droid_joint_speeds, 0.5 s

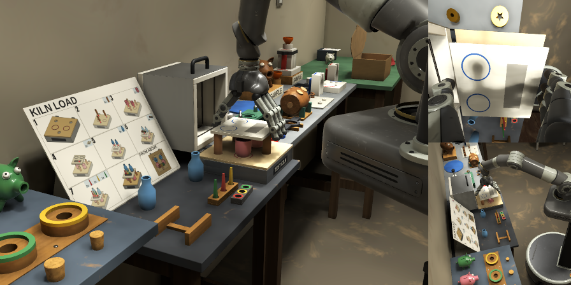R joints -20 55 -36 84 21 61 103, 690 -39 119, 0 0 -100, -83 -55 0, 152, tips 0 -104 169, 30 99 174, 0 99 173, -30 99 174. Torso joints 832. Base. Camera -431 701 534, 83 -46 -32, -49 -87 0

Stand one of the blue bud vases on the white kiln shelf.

[-0.01, -0.04, -0.02, 0.01, -0.03, 0.03, 0.00, 0.00, 0.000, 0.003, 0.001, 0.000, 0.000, 0.000, 0.000, -0.002, 0.001, 0.000, -0.002, 0.001, 0.000, 0.000, 0.000, 0.000]
